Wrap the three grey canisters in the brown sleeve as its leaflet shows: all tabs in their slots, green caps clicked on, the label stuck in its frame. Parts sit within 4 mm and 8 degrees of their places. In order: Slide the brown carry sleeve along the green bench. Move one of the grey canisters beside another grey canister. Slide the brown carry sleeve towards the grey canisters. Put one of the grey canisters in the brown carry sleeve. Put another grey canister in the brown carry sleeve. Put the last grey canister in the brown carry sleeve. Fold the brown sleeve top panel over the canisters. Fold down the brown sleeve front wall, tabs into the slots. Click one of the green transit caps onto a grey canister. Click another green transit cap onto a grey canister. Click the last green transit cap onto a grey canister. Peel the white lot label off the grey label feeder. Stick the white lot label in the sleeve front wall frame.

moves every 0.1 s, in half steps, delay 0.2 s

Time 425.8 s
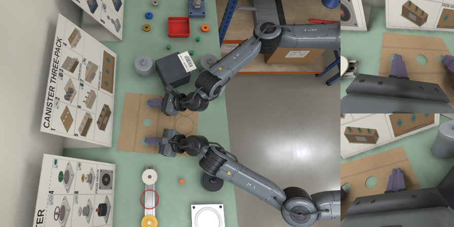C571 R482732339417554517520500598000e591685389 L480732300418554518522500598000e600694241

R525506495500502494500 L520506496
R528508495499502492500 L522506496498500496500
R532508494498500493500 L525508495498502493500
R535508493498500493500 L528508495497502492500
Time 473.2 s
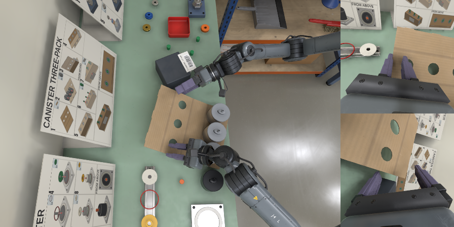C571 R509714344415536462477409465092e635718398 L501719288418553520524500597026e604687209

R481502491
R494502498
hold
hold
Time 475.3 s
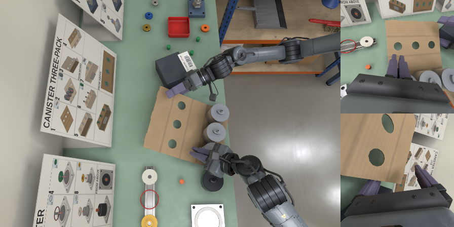C571 R502715341415536462478409465092e629715394 L524709285433565537549501587001e609681198

L528522498497516492500
L511532499
L504538501
L500534500
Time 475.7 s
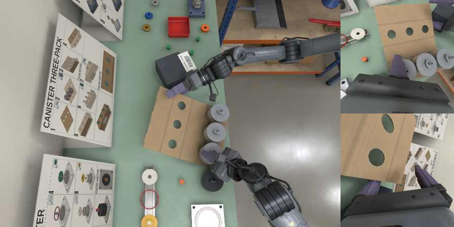C571 R502715341415536462478409465092e629715394 L532712284443570543561500579000e612678194

L500522500
hold
hold
hold
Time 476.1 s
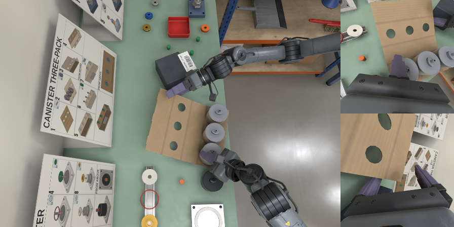C571 R502715341415536462477409465092e629715394 L532716284443570544561500579000e614681194

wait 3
R511486496501492508494
R521472492504484517487
R528466490504482522500
R529466491505480525480e516502530
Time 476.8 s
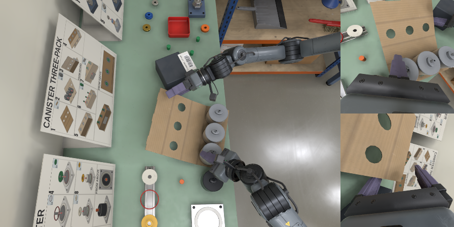C571 R503713340415532459483408463092e631716396 L532716284443569544561500579000e614681194

R526468491506480527500e514498533 L504514498
R524468494506480527491e512498526
R521476497506480527500e511498523
R520482502506480527492
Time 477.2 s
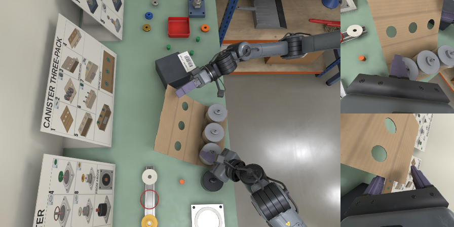C571 R508706339416520449503409459072e633716401 L532716284443569544561500579000e614681194

R521486503506482527500
R520486502506482527492
R520486502509482526500
R520484502508482528493
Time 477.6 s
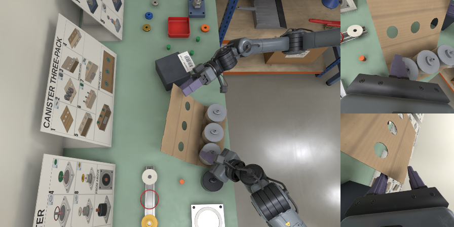C571 R512701338422506438528414457056e636715406 L532716284443569544561500579000e614681194

R523486501508480528500
R523490501509480526495
R521490500509482526500
R521490500509482526495
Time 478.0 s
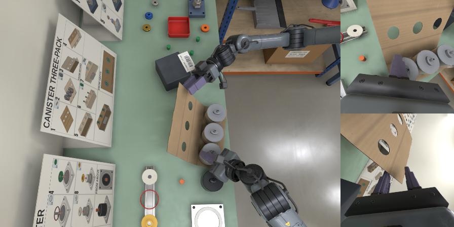C571 R517698339433494426554427457036e636713411 L532716284443569544561500579000e614681194

R523490498509482526500
R521490500509482526496
R521490500509482526500
R524492500509482526495
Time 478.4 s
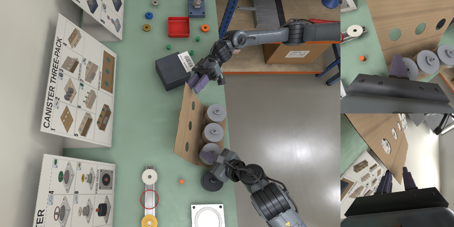C571 R521695339446487417572443461027e634709414 L532716284443569544561500579000e614681194

R525494498508484528500
R527492497503486530497
R528492498501488530500
R530492497499488531497
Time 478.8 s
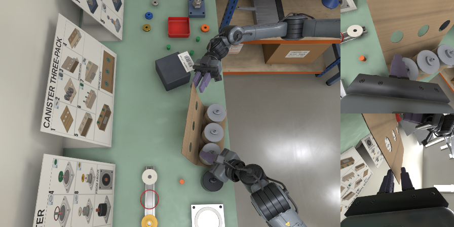C571 R526694338458483411586460467022e632705417 L532716284443569544561500579000e614681194

R530494497499488531500
R531496495499490531497
R534496495496492531500
R537498495495494530500
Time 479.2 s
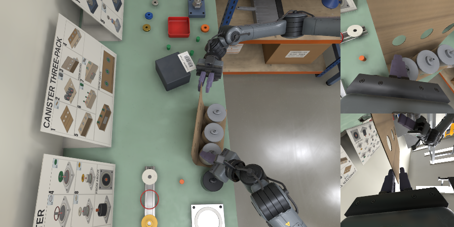C571 R532692338471475407595481476017e630703418 L532716284443569544561500579000e614681194

R532498494496498526500
R525498495497500519500
R515498498499498510500
hold
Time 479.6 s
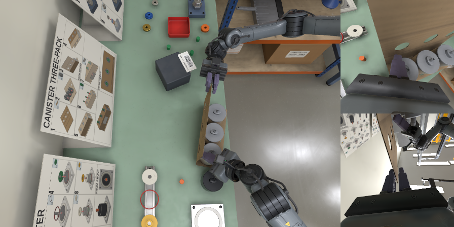C571 R539691336482467407598504479014e631703419 L532716284443569544561500579000e614681194

R500500500500500500500
R503502500498500499486
R503502500
R503502500500500500500
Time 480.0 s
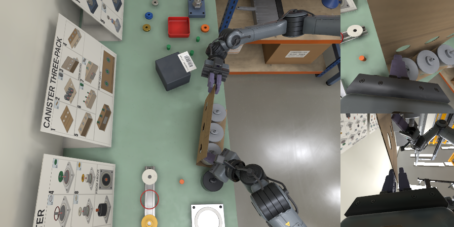C571 R540691336483466407598507480014e631703419 L532716284443569544561500579000e614681194

hold
hold
hold
hold
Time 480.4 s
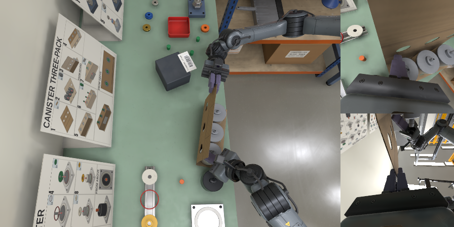C571 R540691336483466407598507480002e631703419 L532716284443569544561500579000e614681194

hold
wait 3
L506498500
L505484497
L510468482
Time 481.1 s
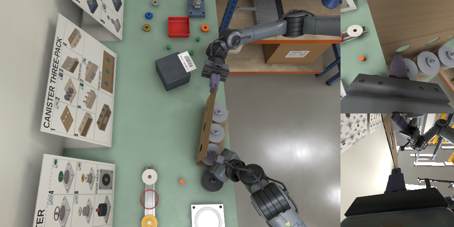C571 R540691336484466407598507480001e631703419 L532716284443570544561500579000e614681194

R500502500500500503500 L520464462498500499510
R506502500502500510500 L530462444500502500507
R513504498504500522500 L537462434503506503520
R518506497506500529500 L538470427508510507500
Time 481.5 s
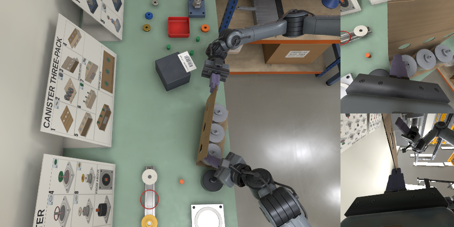C571 R540691336485466407597510480001e631702419 L536709277444570544561500579000e618675188

R521508497508500533500 L536482425511514509536
R522508496508500536500 L535490427511516512500
R521508494508500536500 L532494433511516512539
R520508496508500536500 L526494446509514511500
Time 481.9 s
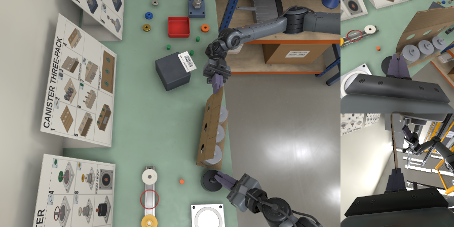C571 R544691335492467406593532481001e630700421 L543704263444565552567499574012e632668177

R520510496507500538500 L517496459506510508500
R518510497508500539500 L508498478505506504500
R517512496510500538500
R515512498508502536500
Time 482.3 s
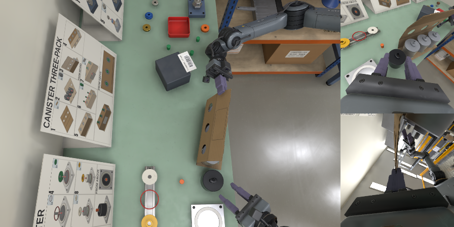C571 R549693334502472404578560484001e628694424 L548703252445557561574500567044e650654169

R517512496508502536500
R517514496508500536500
R515514498510500538500
R515512498510502538500
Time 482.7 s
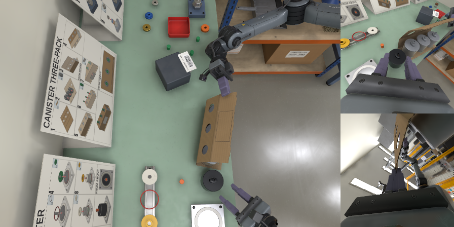C571 R552695333507478403562578487001e627690426 L548703252445557561574500567044e650654169

R515512498508502536500
R515514498508500536500
R514514496508500536500
R513514498508500536500
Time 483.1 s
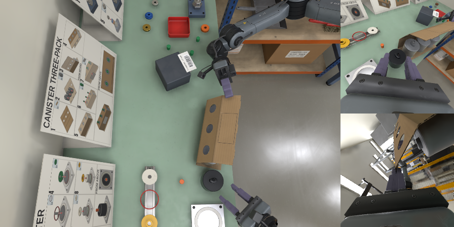C571 R556699333513488402535594493001e625683429 L548703252445557561574500567044e650654169

R510516498507500538500
R508516499507500538500
R510516498508500536500
R508518499508500536500
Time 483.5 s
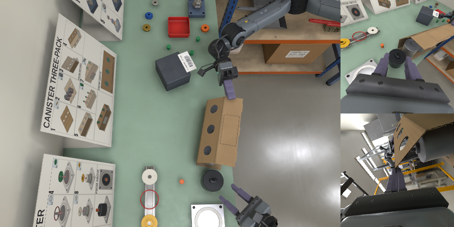C571 R559702332515496401511599497001e625679430 L548703252445557561574500567044e650654169

R507518498508500536500
R507518498508500536500
R507516498508500536500
R508516499507500538500
